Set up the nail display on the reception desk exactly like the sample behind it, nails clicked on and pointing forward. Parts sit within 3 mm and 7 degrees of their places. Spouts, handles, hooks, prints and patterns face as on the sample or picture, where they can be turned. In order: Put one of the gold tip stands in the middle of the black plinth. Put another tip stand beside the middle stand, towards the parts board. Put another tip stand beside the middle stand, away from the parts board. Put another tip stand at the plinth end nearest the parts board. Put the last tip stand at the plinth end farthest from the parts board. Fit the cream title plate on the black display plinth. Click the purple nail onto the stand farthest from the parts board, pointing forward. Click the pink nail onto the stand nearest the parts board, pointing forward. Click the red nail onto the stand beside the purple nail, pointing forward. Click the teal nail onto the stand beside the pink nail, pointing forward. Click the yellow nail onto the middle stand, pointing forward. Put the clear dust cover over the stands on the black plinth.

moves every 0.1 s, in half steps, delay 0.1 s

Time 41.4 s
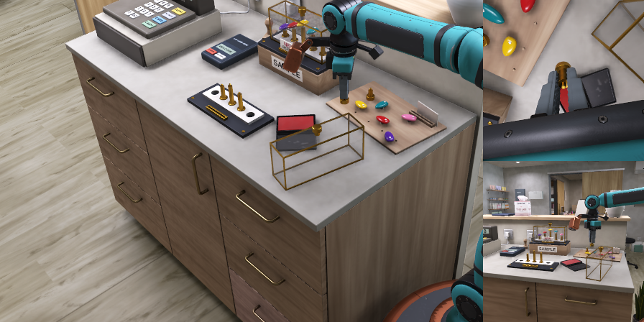C539 R541748618500600500478500402011

R372498542500490502500
R372498542500492502500
R374498540500492502500
R374500540500490500500
R376502541500490500500
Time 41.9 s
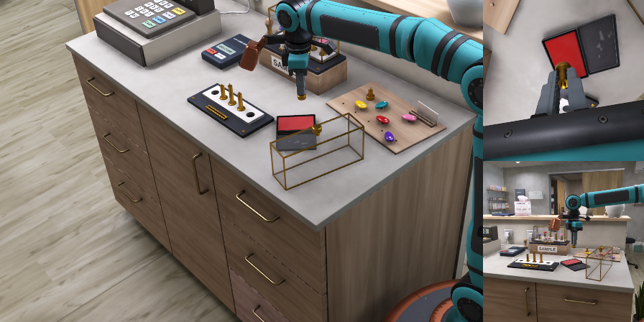C539 R513748627500600500485500401011

R374508540500490502500
R378516541500492502500
R384532538500492502500
R397548534
R427554523
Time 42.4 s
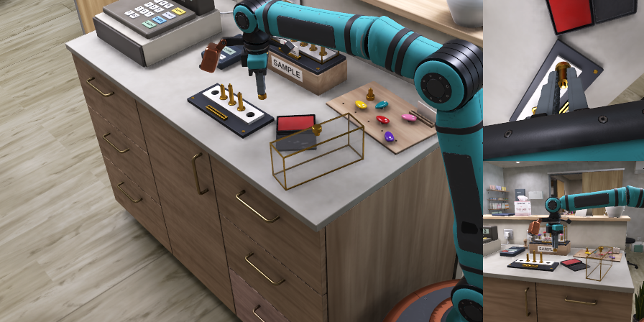C539 R487752636500600500492500400011

R460548512
R485530504
R498512500
hold
hold
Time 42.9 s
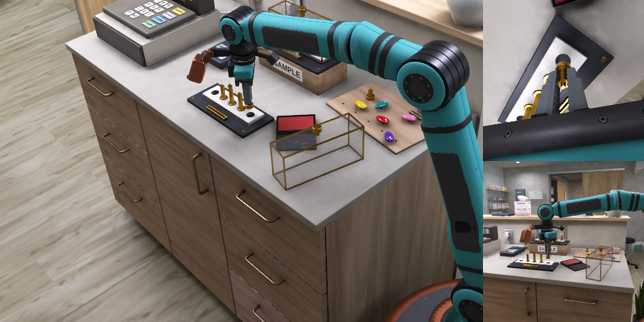C539 R479760638500600500492500400011

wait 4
R504496499
hold
hold
hold
R502510498
R502522498
R502534498
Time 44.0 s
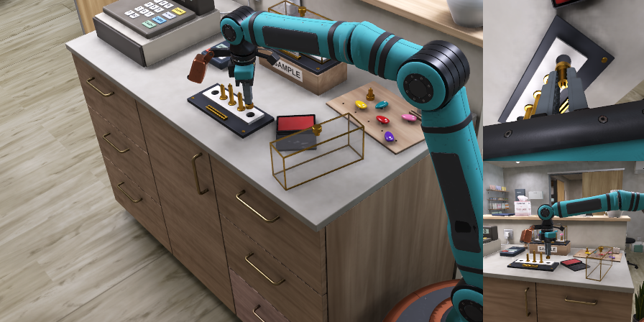C539 R479760638500600500492500400011

R502536498
R502532498
R502526498
hold
hold
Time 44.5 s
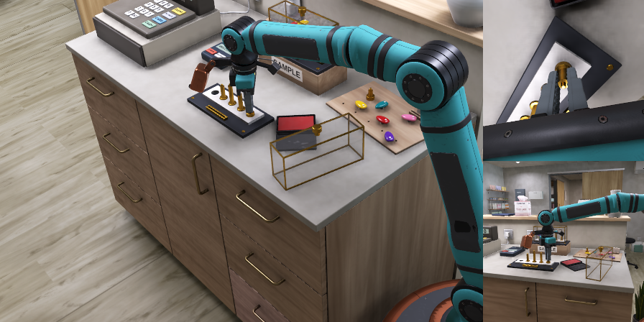C539 R479768638500600500492500400011

hold
R502498500502498500511
hold
hold
R502498498500500500500
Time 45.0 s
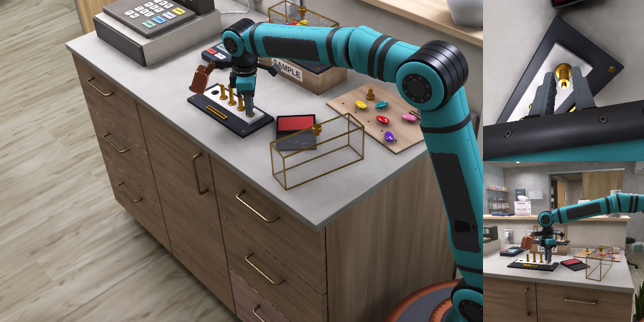C539 R479769638500600500493500400022

R502494498
R502480498
R508460499
R532438501
R560424506
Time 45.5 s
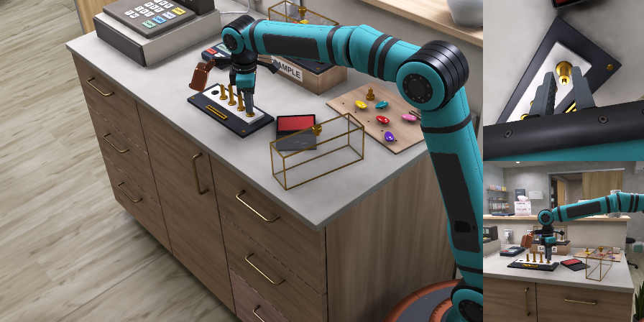C539 R480766638500600500493500400022

R593428511
R613442512
R627464515
R631478515500500500504
R635488516
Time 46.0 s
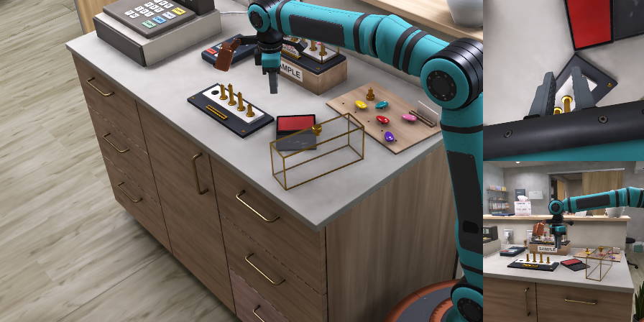C539 R500754641500600500493500400025

R635494516
R635496516
R635496516
R635498516
R635500516
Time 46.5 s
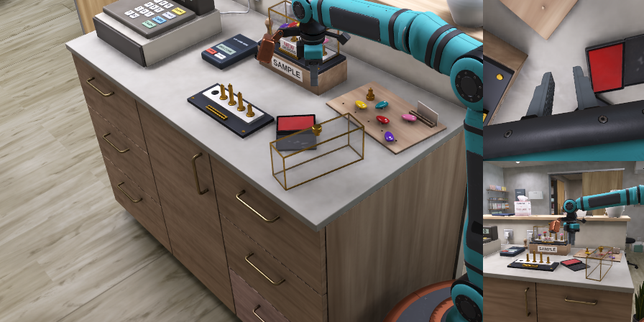C539 R528753645499600500493500400026

R635504516
R635510516
R629520515
R619530513
R589538510
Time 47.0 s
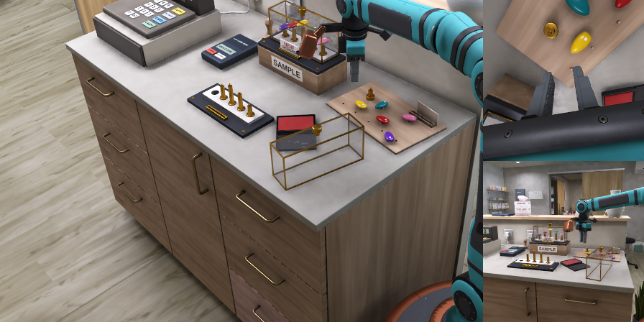C539 R557756649499600500493500400026

R556538505
R526528502
hold
R502504498
hold
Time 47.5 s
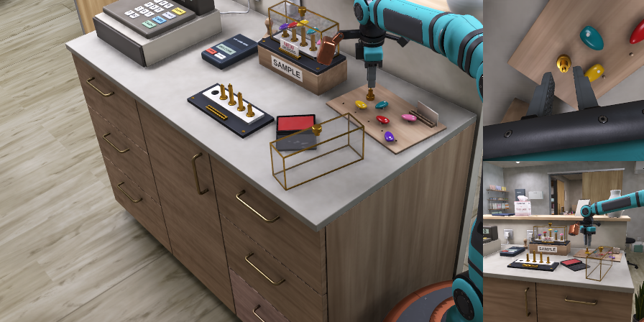C539 R566762650500600500493500400026

hold
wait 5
R500508498
R500520498
R500536498
R500542500
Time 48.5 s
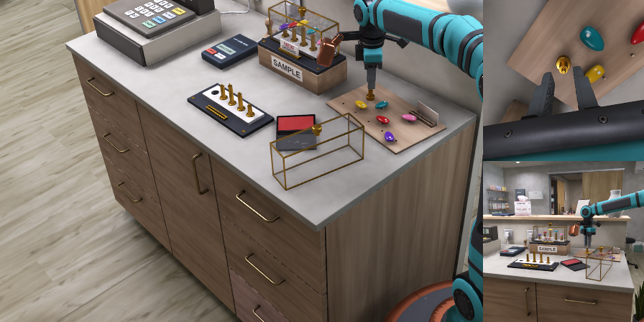C539 R566763650500600500493500400026

R500540498
R500530498
hold
hold
hold
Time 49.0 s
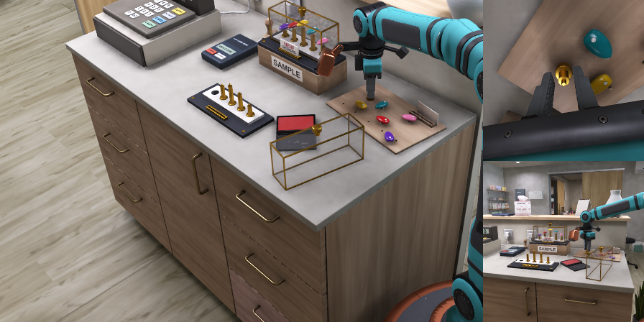C539 R566771650500600500493500400026

R500498498500500500474
hold
hold
hold
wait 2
R502480498
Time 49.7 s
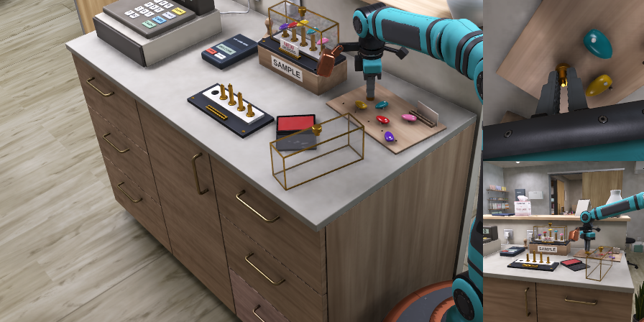C539 R566771650500600500493500400011

R502458498
R500420498
R496394499500504500500
R479380503500514500500
R456384507500526500500
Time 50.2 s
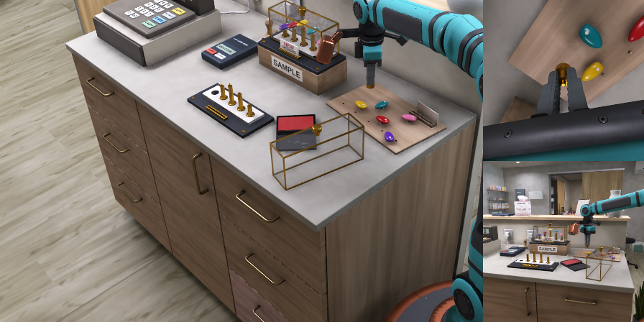C539 R565758650500600500492500400011

R421412514500544500500
R392442519500558500500
R373472524500570500500
R366488525500574500500
R364496525500574502500
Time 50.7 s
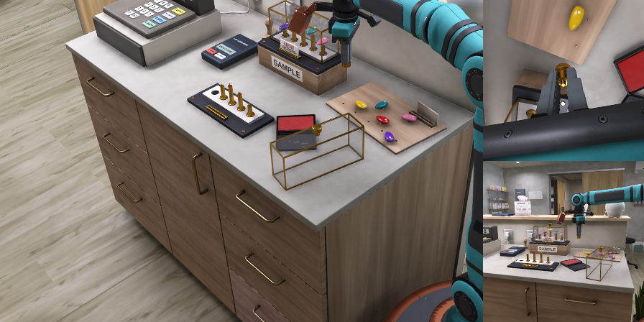C539 R546743654501600500456500410011

R365498523500574502500
R365498523500574502500
R365498523502576500500
R365498523502576500500
R367498523502576500500
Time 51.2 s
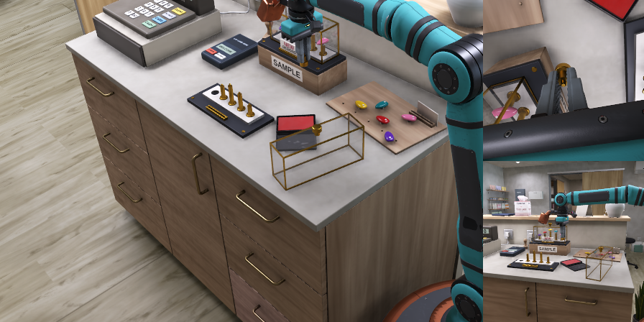C539 R517743659500600500415500447011

R366498525500576502500
R366498525500576502500
R366498525500574502500
R367498523500574500500
R367498523500574500500
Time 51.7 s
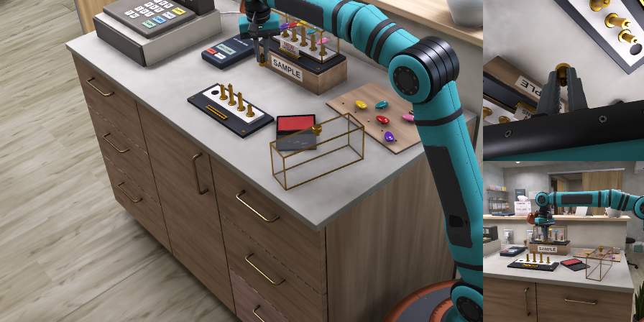C539 R488743665500600500400500500011

R367500523500574500500
R371512524500570500500
R377528521500560500500
R402558519500544502500
R429582511500526502500
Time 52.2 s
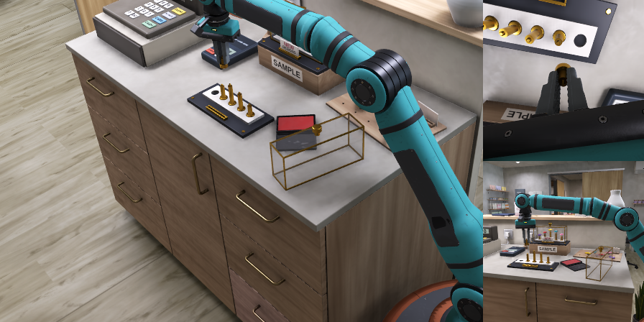C539 R460746670501600500413500549011

R465584506500512502500
R486568502
R498540500
hold
hold
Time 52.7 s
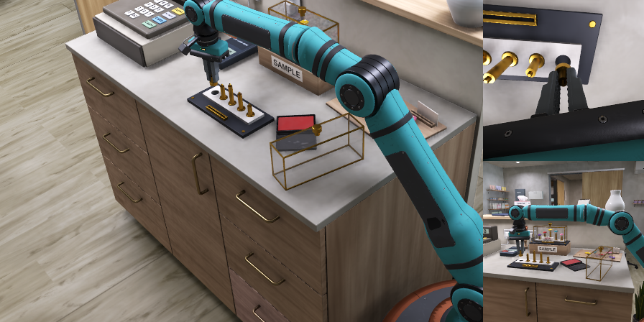C539 R453761671500600500417500556011

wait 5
R504496499
hold
hold
hold
R502508498
R502522498
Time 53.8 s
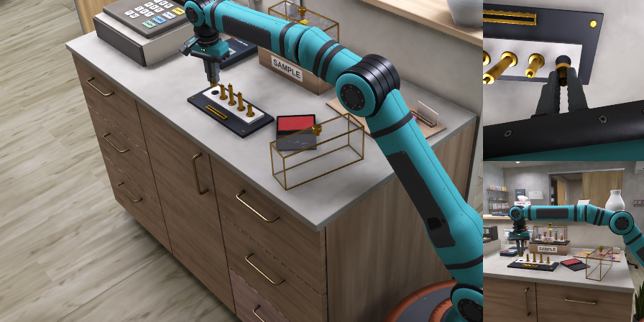C539 R453762671500600500417500556011

R502534498
R502536498
R502532498
R502524498
R502514498
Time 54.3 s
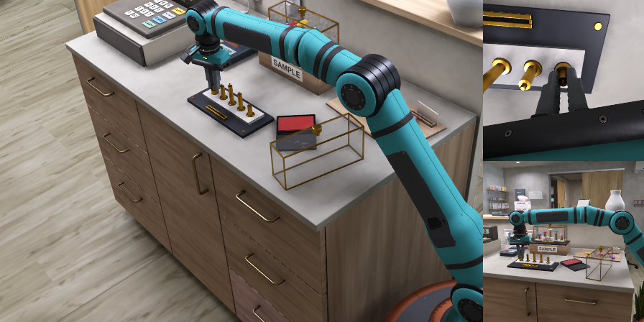C539 R453769671500600500417500556011

hold
hold
R502498498500500500511
hold
hold
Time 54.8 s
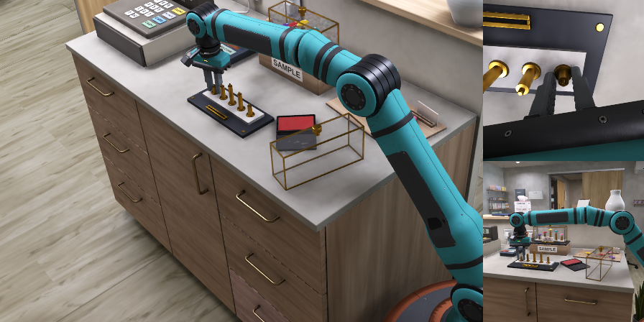C539 R453770671500600500417500556022

hold
R502492498
R502478498
R505458497
R513426494500502500500
R528402490500506500500
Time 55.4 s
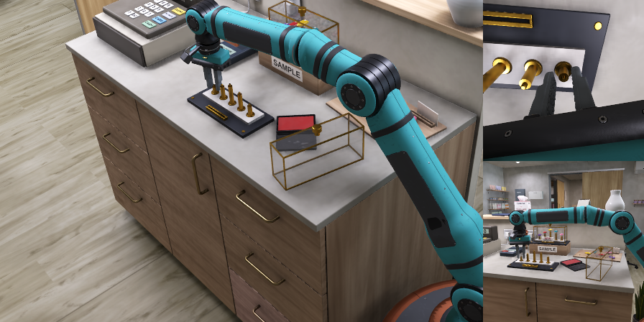C539 R453767671500600500417500556022

R552390482500514500500
R575396474500522500500
R597414465500534500500
R612436459500542500496
R621460455500548500500
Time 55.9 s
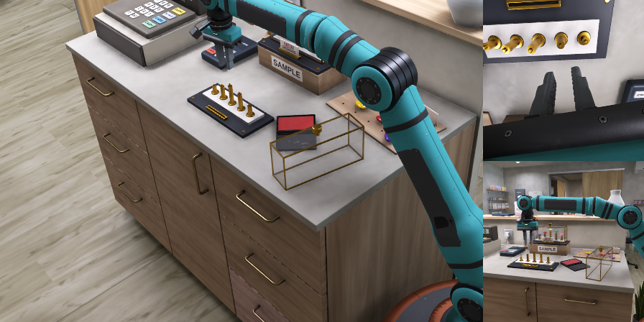C539 R466747667500600500426500568022

R627476454500552500500
R629488454500554500500
R629492454500554498500
R629496454500554498500
R629496454500554498500
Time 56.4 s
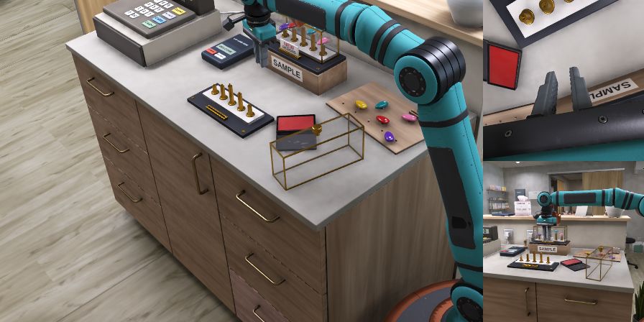C539 R493743657499600500458500591018

R631496452500554500500
R631496452500554500500
R631496452500554500500
R629498454498554498500
R629498454498554498500
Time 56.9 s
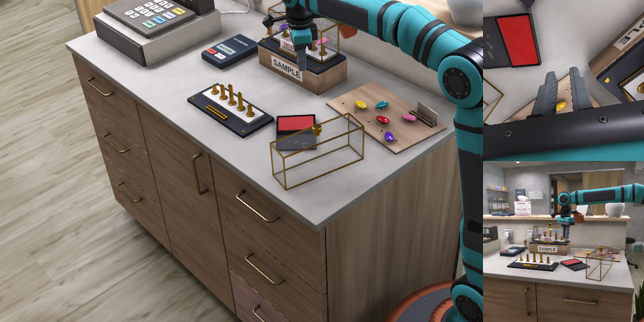C539 R520743647499600501497499600018

R629498454498552498500
R631496452500552500500
R631496452500554500500
R629496452500554500500
R629498454500554498500
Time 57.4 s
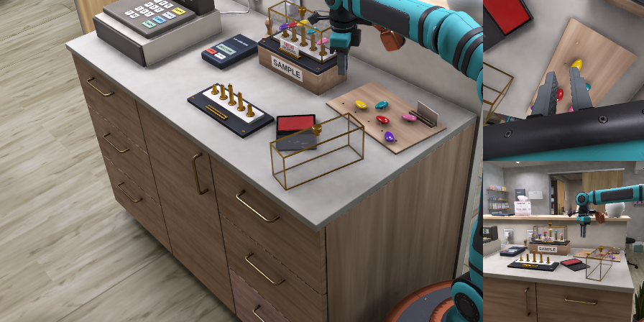C539 R548743638499600500536500593018

R629498454498554498500
R629500454498554498500
R629502454498554500500
R627508454500552498500
R625520455500550498500
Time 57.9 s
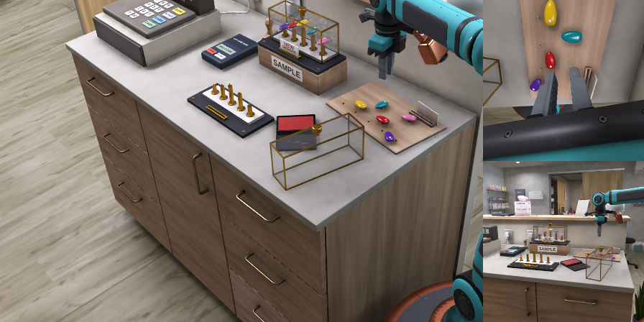C539 R575743629499600500570501572018

R620536457500546498500
R605560462500536498500
R586576469500526498500
R556578481500514498500
R530564489
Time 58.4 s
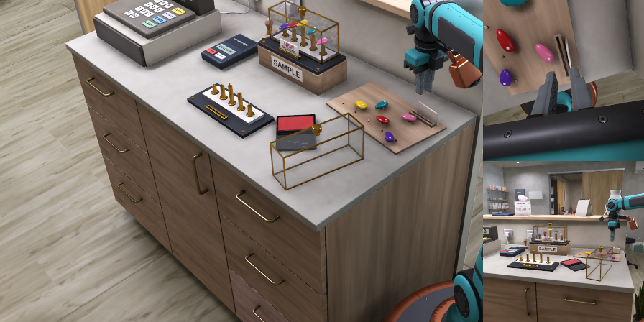C539 R597754621499600500587500549018

R511538494
hold
R500502498
hold
hold
hold
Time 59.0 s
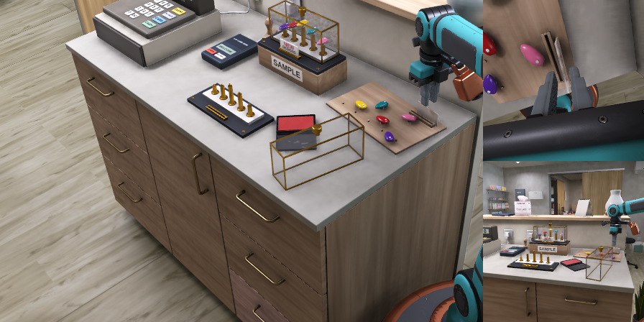C539 R600761620500600500588500548018

hold
R498500498
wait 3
R500506498
R500518498
R500530498
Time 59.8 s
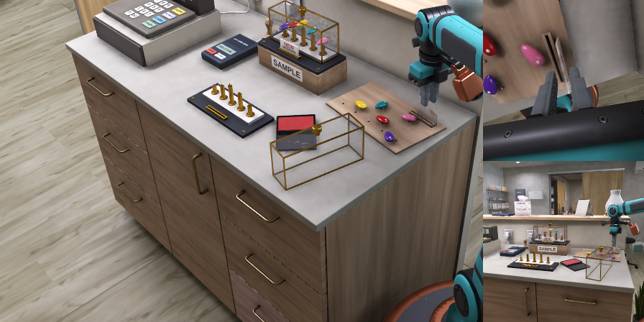C539 R600762620500600500588500548018

R501536496
R503532496
R502524498
R500514498
hold
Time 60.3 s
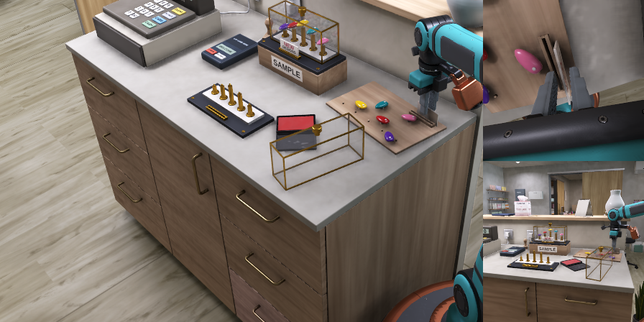C539 R600769620500600500588500548018

hold
hold
R500498498500500500482
hold
hold
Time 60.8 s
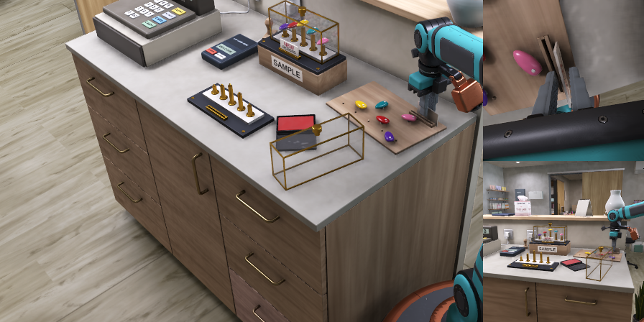C539 R600769620500600500588500548007

hold
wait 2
R500478498
R498458500
R490428500500498500500
R480410501500494500500
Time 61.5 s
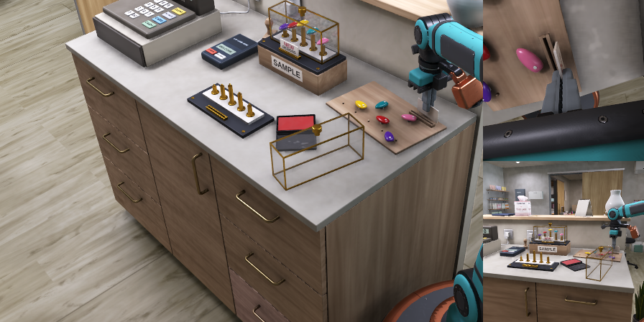C539 R600765620500600500588500548002

R461400506500484500500
R444406509500472500500
R425422512500456500500
R411438514500444502500
R400454516500432502500
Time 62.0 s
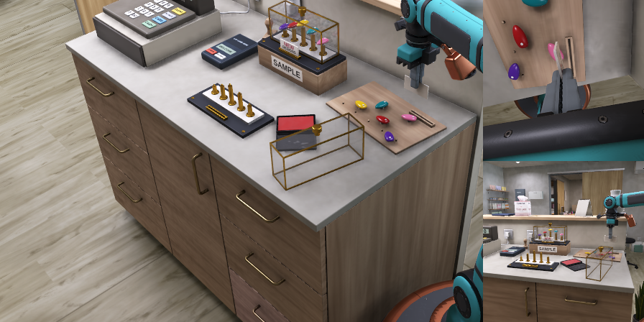C539 R589747622501600500578499563002

R394468517500426502500
R390482519500424500500
R388490516500424500500
R388494516500422500500
R388498516500422502500
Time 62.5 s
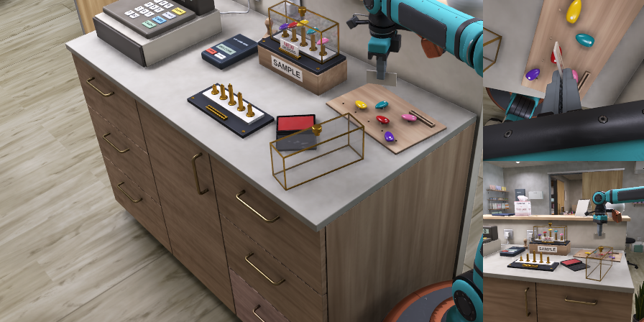C539 R566742626501600500534500594002

R388498518500422502500
R388498518500424502500
R390498519502424502500
R390498519502424502500
R390498519502424502500
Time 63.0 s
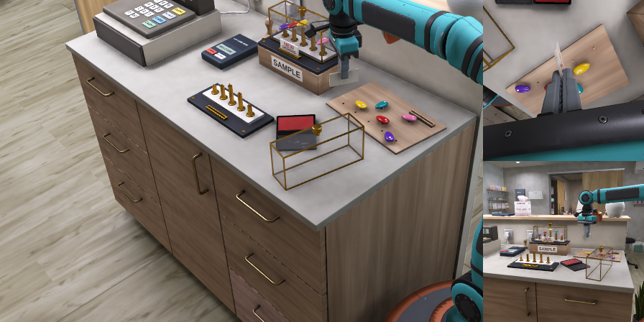C539 R542742630501600500477500597002

R390498519500422502500
R390498519500422502500
R390498519500422502500
R390498517500424502500
R390498517500424502500
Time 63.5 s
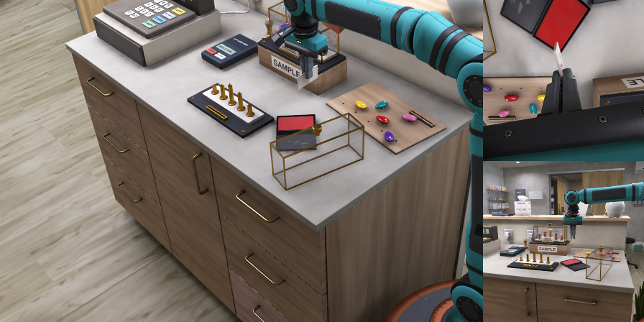C539 R518742634501600500427500568002

R390498517500424502500
R392498519502424502500
R392498519502424502500
R392498519500424502500
R392498519500424502500
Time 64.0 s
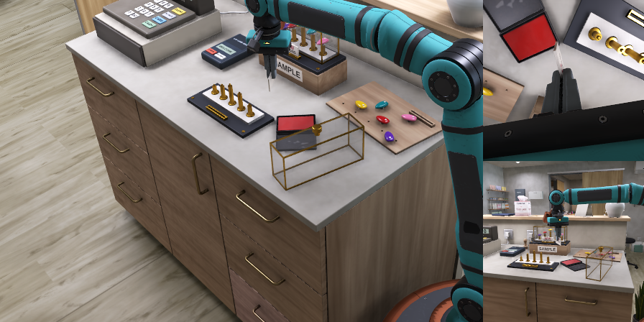C539 R494742638500600500402500518002

R390502519500424500500
R392508519500424502500
R392516517500424502500
R398528518500430502500
R404542515500440502500
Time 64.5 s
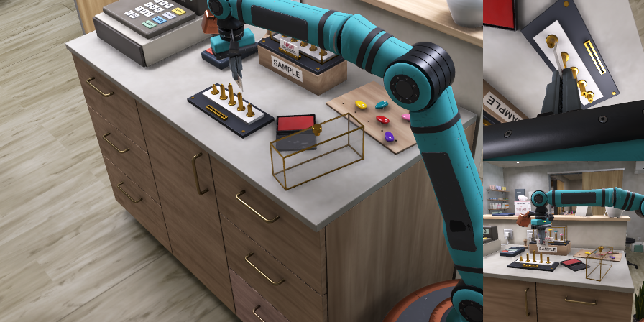C539 R471744643500600500407500462002

R417562513500454502500
R435576512500468502500
R459574505500480500500
R479560503
R494536499
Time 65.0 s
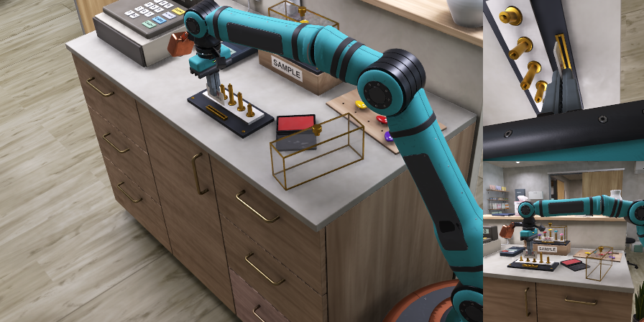C539 R455758645501600500422500437002

hold
R502502498
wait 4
R504496499
hold
hold
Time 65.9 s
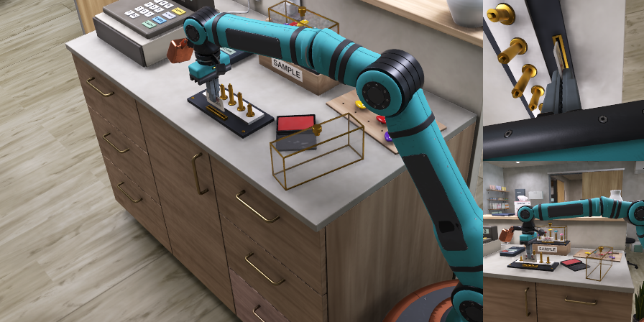C539 R455761645500600500422500437002

R502506498
R502518500
R502526500
R502528498
R502524498
